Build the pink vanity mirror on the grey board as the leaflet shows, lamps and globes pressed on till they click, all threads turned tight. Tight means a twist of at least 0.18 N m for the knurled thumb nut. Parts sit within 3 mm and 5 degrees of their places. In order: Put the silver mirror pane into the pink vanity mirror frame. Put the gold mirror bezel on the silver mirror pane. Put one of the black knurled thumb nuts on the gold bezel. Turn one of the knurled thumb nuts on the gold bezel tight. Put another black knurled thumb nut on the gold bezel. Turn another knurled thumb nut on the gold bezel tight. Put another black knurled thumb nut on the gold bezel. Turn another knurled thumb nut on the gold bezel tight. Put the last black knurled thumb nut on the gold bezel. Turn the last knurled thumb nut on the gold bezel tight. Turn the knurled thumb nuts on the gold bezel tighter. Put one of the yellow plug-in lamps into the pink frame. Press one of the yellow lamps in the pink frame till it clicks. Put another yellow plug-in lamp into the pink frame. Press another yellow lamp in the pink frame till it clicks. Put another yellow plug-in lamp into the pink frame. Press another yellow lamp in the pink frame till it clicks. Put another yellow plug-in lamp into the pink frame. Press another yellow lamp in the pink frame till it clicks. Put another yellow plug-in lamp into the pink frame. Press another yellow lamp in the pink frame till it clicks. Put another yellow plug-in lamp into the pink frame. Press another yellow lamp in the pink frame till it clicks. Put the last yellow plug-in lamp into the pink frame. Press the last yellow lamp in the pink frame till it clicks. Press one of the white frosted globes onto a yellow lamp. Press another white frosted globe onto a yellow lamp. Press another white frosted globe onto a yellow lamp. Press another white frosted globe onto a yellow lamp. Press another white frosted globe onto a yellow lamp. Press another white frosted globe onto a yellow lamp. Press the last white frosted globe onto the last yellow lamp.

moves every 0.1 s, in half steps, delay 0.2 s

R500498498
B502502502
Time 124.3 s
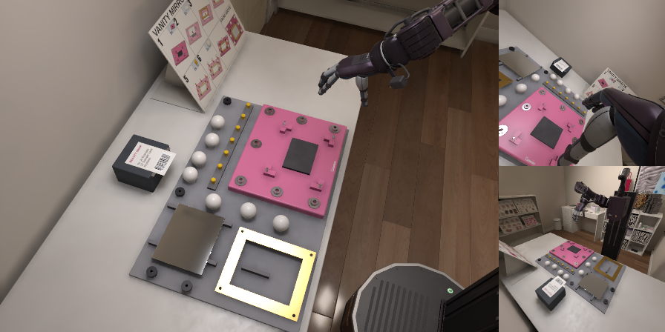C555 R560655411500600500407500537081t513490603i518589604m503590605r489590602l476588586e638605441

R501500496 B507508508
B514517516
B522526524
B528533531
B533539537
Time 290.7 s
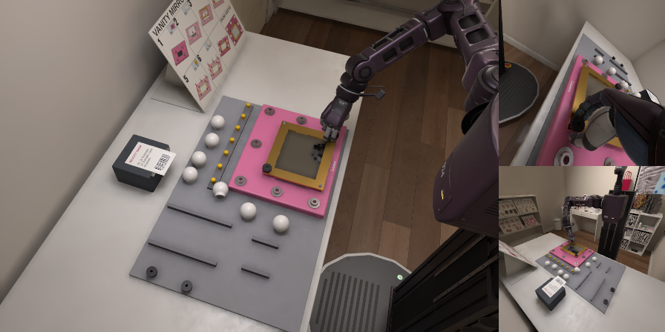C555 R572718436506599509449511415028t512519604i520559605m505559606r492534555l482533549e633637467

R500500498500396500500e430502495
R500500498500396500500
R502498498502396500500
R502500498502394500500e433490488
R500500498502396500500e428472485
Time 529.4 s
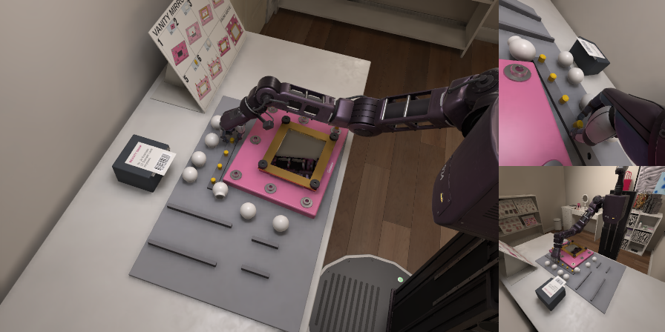C555 R497726434500600500401500488007t513526605i513553606m505537562r492533555l482532550e585686424

Rt500504498i500496498
Rt501511496i502490496m500500498r500501499l501501499
Rt502517493i503484493m500500497r500500497l501500498
Rt502518493i503483493
Ri502483493m500500497r500500498l501500498
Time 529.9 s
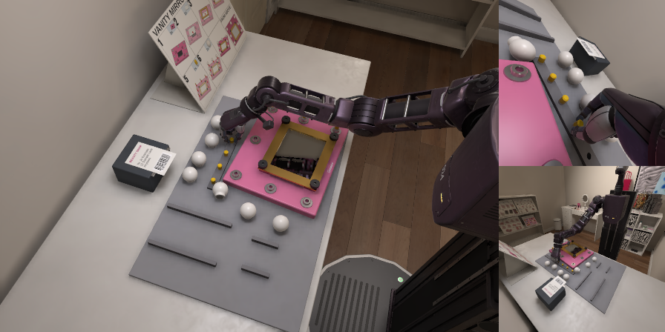C555 R497726434500600500401500488002t513528605i513550605m505537562r492534555l482533550e585686424

Rm500500497r500500498l501500498
Rr500500498
Rt504516494i501482492m500500497r500500498l500500498
hold
R502494498m500500498r500500498l500500498
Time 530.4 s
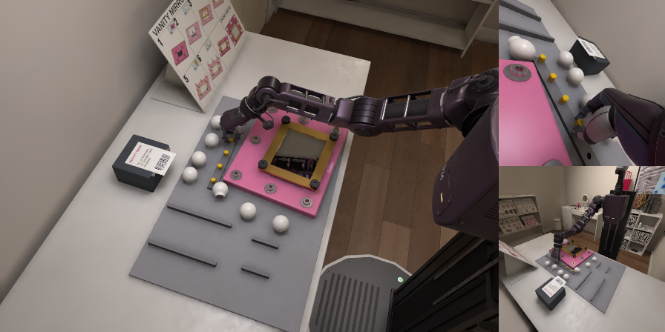C555 R498726434500600500401500488000t512530604i516549605m505537557r492534551l483533547e585686424

R505476497t505516494m500500498
R515458497
R549452499t507517494m500501498r499501499l500501499
R579458502
R579468502e568516537
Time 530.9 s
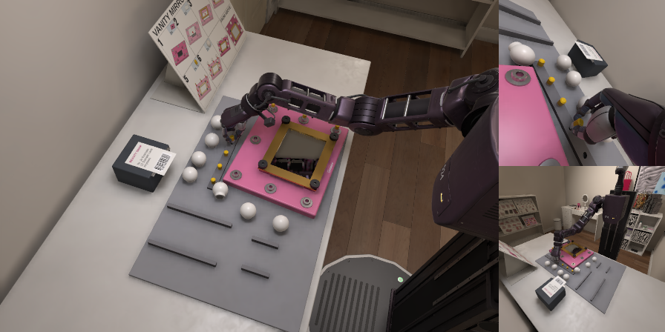C555 R498722434500600500401500488000t511531604i519548605m505537554r492533549l483533544e586686425

R559478499t508517494i498482492r500501499l500501499e554500538
R533488498500500498500e532496526
Rt509517493i500483493r500501499
Rt503518492i503485494r500501499l500501500
Rt499518493
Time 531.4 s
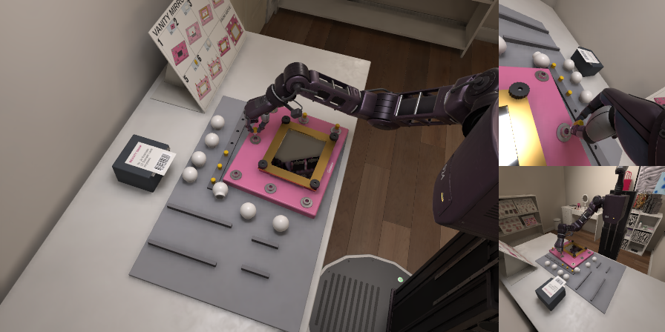C555 R514714434500600501401500489001t516529605i513548605m505538553r492535548l482534543e600689432

R500500498i498482491r500501500
R500506498506500501500t497511496i499488495
R500512498514500501500t495506498i500493498
R500514500516500501500
R500516500512500500500t495507498i501493498
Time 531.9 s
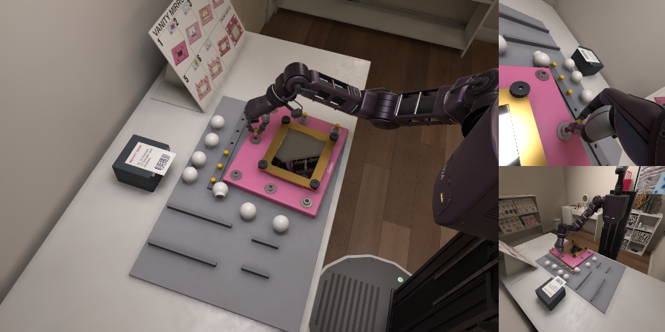C555 R514714434500600502401500489000t520530604i513548605m505538553r492536547l482535543e600690433

R502516500506500501500
R500516498
R500510498502500500500t500508498i501491497
Rt501510497i502490496
Rt502512496i502488496
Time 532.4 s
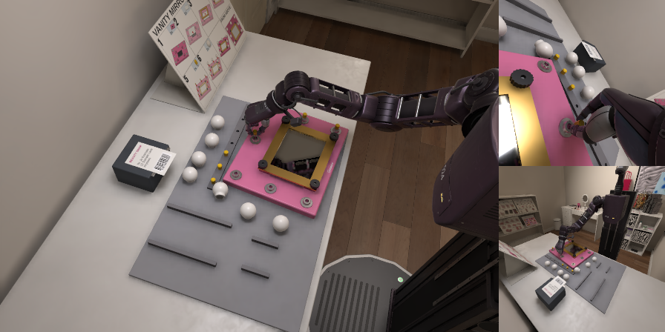C555 R514718435499599510401501489002t514529604i513550606m505538553r492536547l482535543e602691431

Rt502514495i502487495
Rt502517494i503485494
R500496498t502518493i503484493
R500488498
R500488500i502483493
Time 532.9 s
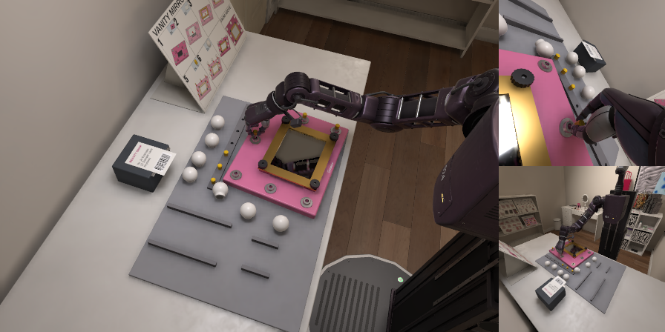C555 R514718435499599511401500489001t514529604i514549605m505538553r492536547l482535543e602691431

hold
hold
hold
Rt505513495i497486493
Rt507507498i496491496
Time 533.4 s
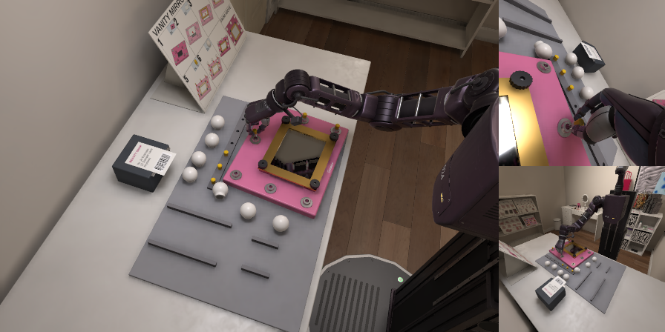C555 R514716435500599511401501489000t512531604i519548605m505538553r492536547l482535543e601691432

R503498496500500502500t507505499i496493497
R503500496497500507500t506507498
R505502497495500513500i500493498
R509502496495500517500t500509497i500494498
R509502496493500517500
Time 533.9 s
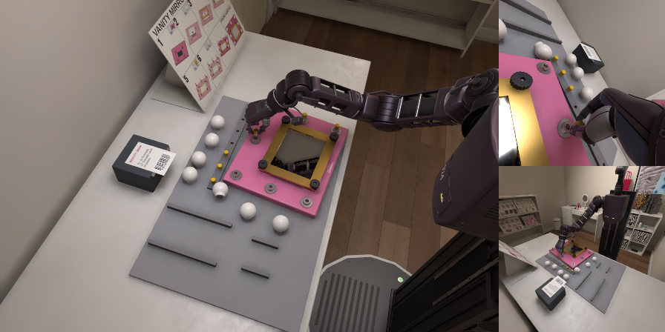C555 R515716435497599510401498489002t516528605i514549605m505538553r492536547l482535543e602691432

R507502495494500513500
R504502499496500509500i501492497e514512490
Rt499508498i501491497
hold
hold
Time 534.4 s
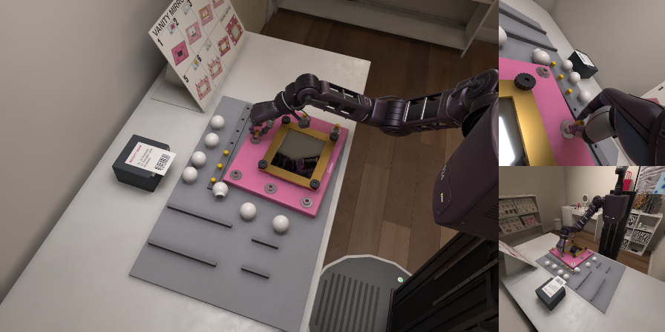C555 R516717434485599505402485489002t516529604i513550605m505538553r492536547l482535543e609694430

Rt499508498i501493498
hold
hold
R499500496
hold
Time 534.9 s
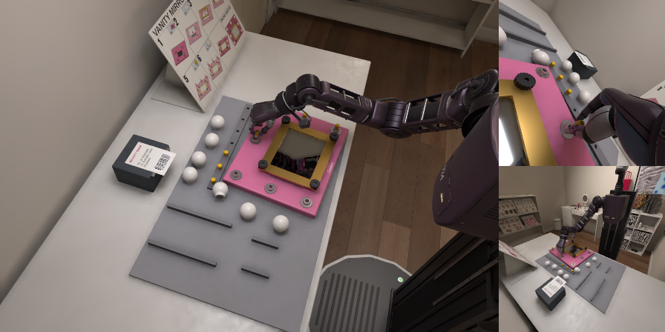C555 R516717434484599505402485489002t515530605i513550605m505538553r492536547l482535543e609695430

hold
hold
R498500498501500492500t499507497i501491497
R496500497503500486500
R494500497503500482500
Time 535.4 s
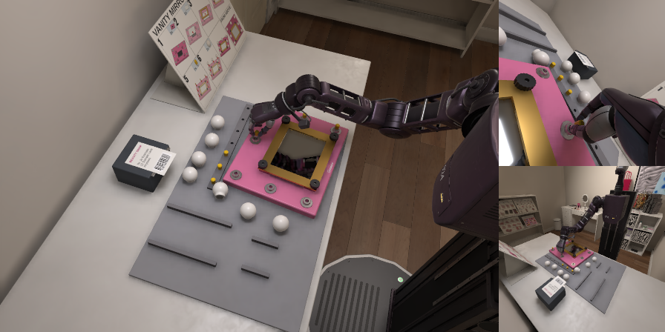C555 R516717434484599505402485489002t514530605i513550605m505538553r492536547l482535543e609695430

R494502497503500482500
R496506497502500488500t501509498i502490497
R498510498
R501508496t501510497
Ri501490496
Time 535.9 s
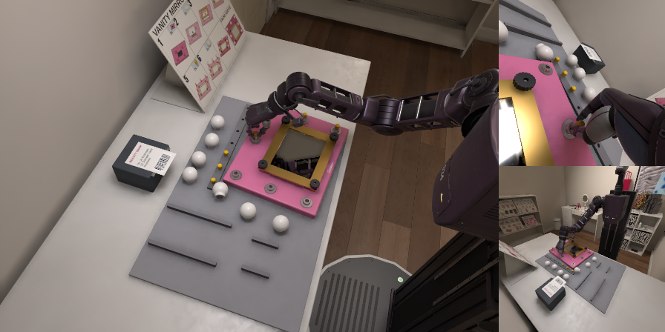C555 R515719434498600507401498489002t513529604i513549605m505538553r492536547l482535543e603692430

Rt500511496i501489496
hold
Rt501513496i502488496
R502500500t501514495i502486495
R502502500t501511496i502489496
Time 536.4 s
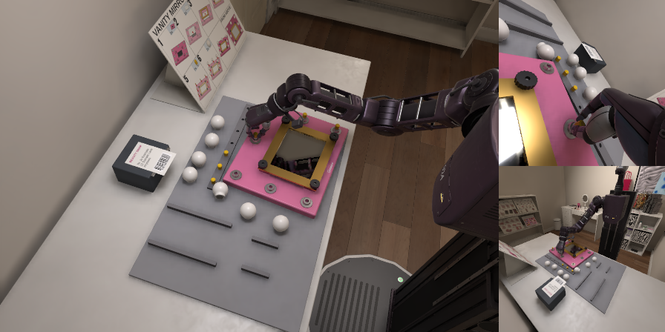C555 R515719434497600507401498489002t513529604i513549605m505538553r492536547l482535543e603693430

Rt500503499i500496499
Rt500498500i500501500
Rt500497500i500503500
Rt500496500i500505500
hold
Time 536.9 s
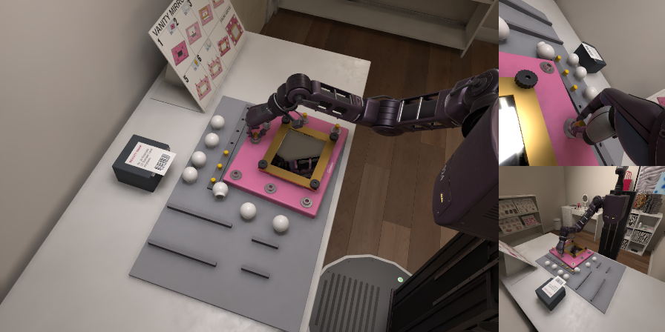C555 R515720434497600507401498489004t513528604i513550606m505538553r492536547l482535543e603693430

Rm500500502r500500501l500500501
Rt500498500m500498503l500498502
Rm500499506r500498505l501498505
R498488498496500497500m500500504r500499503l500499503
R498478500493500497500m500500503r500497504l500500502
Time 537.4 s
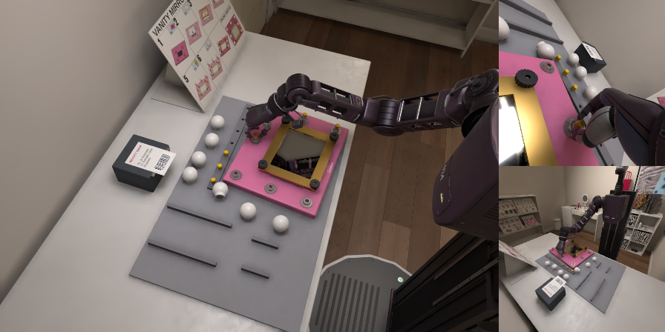C555 R515720434497600507401498489009t513524604i513555606m505537555r492536548l482534544e603693430

R498474500493500497500m500500502r500498503l500500501
R500476502493500497500m500500502r500499503
R500486500m500500502l500500501
Rm500500502l500500501
Rm500500502r500501501l500500501
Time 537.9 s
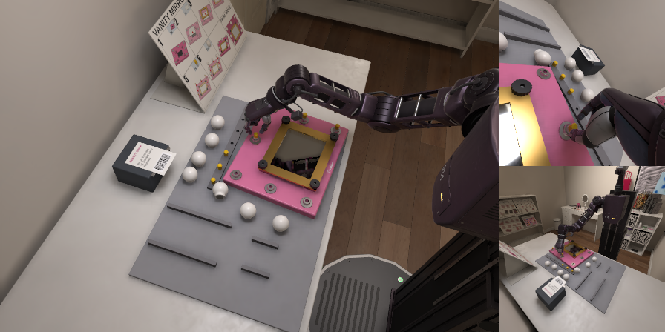C555 R515715434500600501401500489010t513524604i513555606m505537560r492533554l482533548e600691431

R500498498t500504500i500494500m500500502l501499502
hold
Rt500504500i500494500
Rt500504500i501493500
Rt500504500i501494500
Rt500504500i501493499
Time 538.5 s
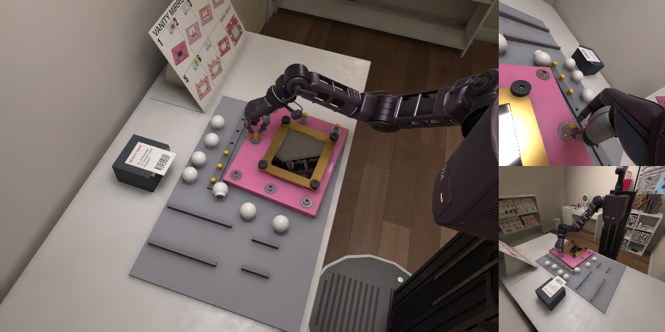C555 R515715434500600501401500489003t513527604i513550606m505536562r492534555l482533550e600691431

Rt500504500
Rt499504500
R500502498t500504500i500499500
R500508498t500505500
R500514498t501505498i501494498
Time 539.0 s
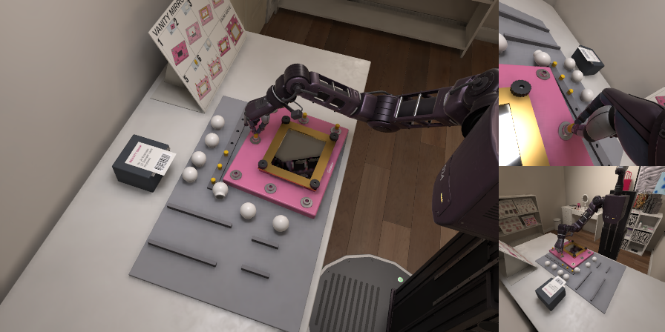C555 R515715434500600501401500489000t513532605i514543605m505536562r492534555l482532550e600691431

R500516498t500505498i501494498m500500498r500500498l500500498
R500522498t501512495i502488495m500500497
R500526498t502520492i504481491r500500497
R500530498t502517493i502484492m500500497l501500498
Rt502516494m500500497r500500498
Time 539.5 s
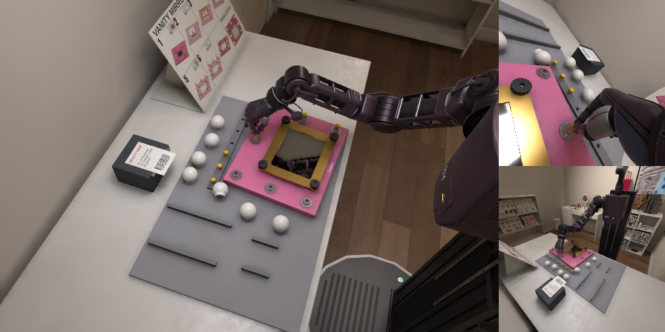C555 R514716434499600501401499489000t513533604i515541605m505536561r492534554l482533549e600691431

Rt503510497i501490496r500500498l500500498
R502528502499500496500t503509498i501491497r500501498l500501499
hold
hold
R500506500m500500501r499500501
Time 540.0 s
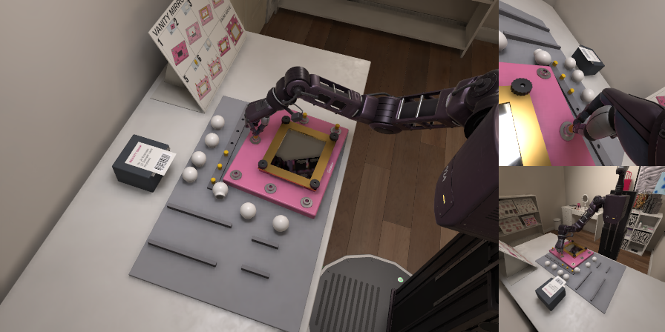C555 R515716434499600501401499489000t512534604i516541605m505536557r492534551l482533546e600691431

R494488497500498498500i501492497
R467476482500488498500t502502499i500497499m500500502r500500502l500500501e468474510
R438472462500478500500t502494499i499509501m500500503r500499502l500500503e440458507
R421490453500472500500t502488499i498518501m500500504r500499504l500499503e423458490
R420512450500472500500t501489500i497520501r500499503
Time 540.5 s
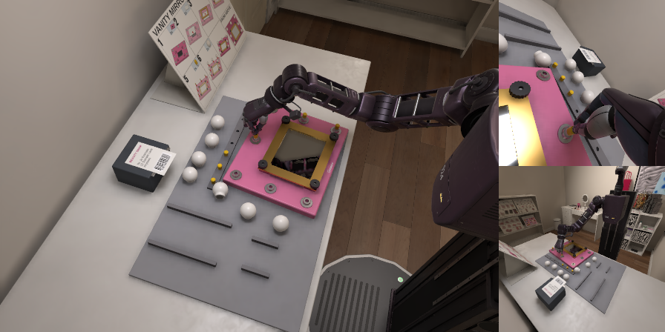C555 R512714433501600501401501485000t511533605i515540605m505536558r491534551l482534546e598689432

R434518459500476502500i499512499
R454516471500484502500l500500501
R479508484500492502500r500501501
R495502493
hold
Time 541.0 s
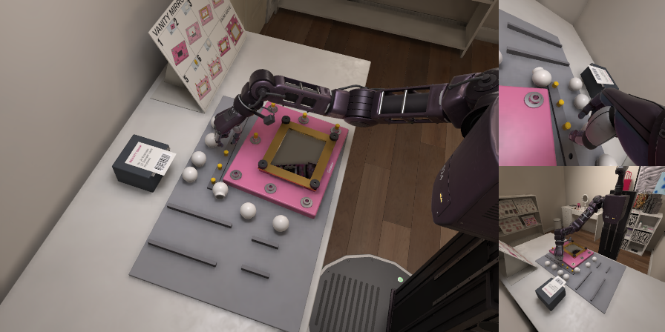C555 R494716423501600500407501464014t512521605i513558605m505536562r492533555l482533549e580680426

hold
R500518498
R503536496
R503544496
R503538496
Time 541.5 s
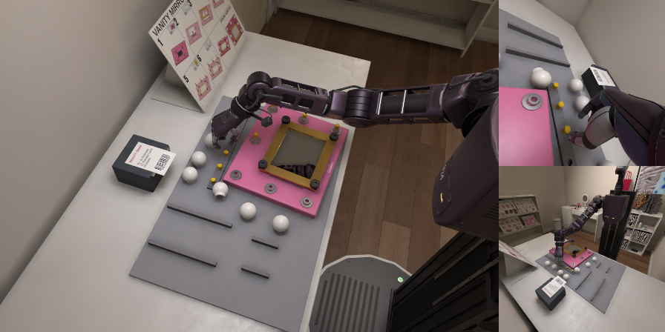C555 R493718422500600500407500463014t512520605i513558605m505536562r492534556l482533550e579680425

R503524496
hold
hold
Rt500506500i500495500
hold
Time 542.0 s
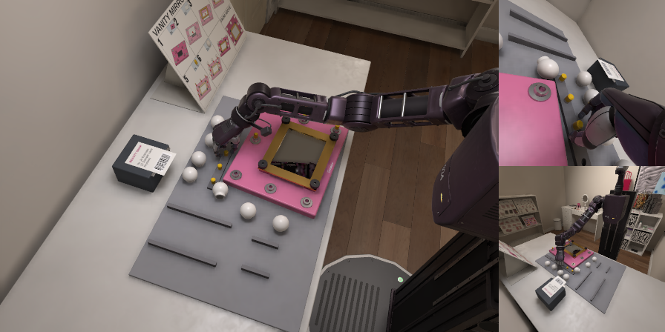C555 R493726422500600500407500463014t512520605i513558605m505536562r492534556l482533550e580682423

Rt500506500i500495500
Rt500505500i500495500
Rt500505500i500495500
Rt500505500i500495500
Rt500504499i500496499
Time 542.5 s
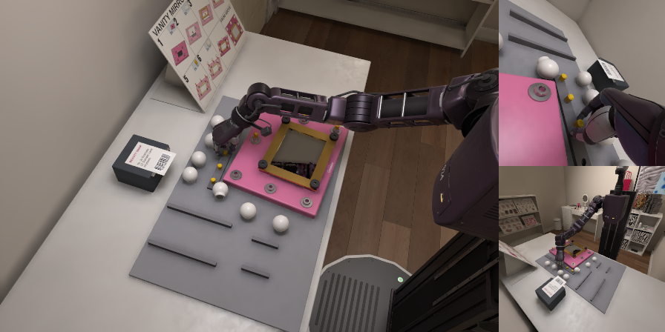C555 R493726422500600500407500463004t512528605i513552606m505536562r492534556l482533550e580682423

Rt501510496i502490496m500500499r500500498l500500499
Rt502516493i503484493m500500497l501500498
Rt502518493i503483493r500500497
Rt502518493m500500497l501501498
Rm500500497r500500498l501500498
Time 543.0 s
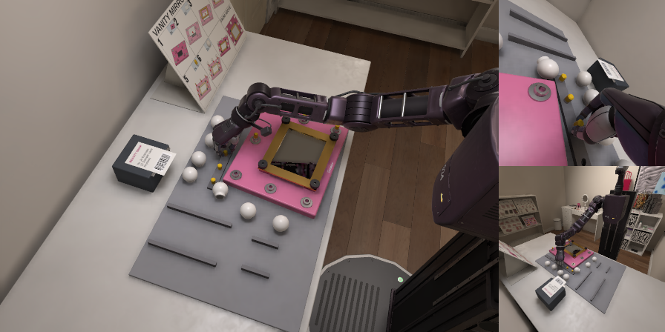C555 R493726422500600500407500463001t513529604i513549605m506537560r492534554l482533549e580682423

Rr500500498
Rm500500497r500500498l500500498
hold
R500496498m500500497r500500498l500500498
R500480498
R503462493
R511448474m500501498r500501498l500501499
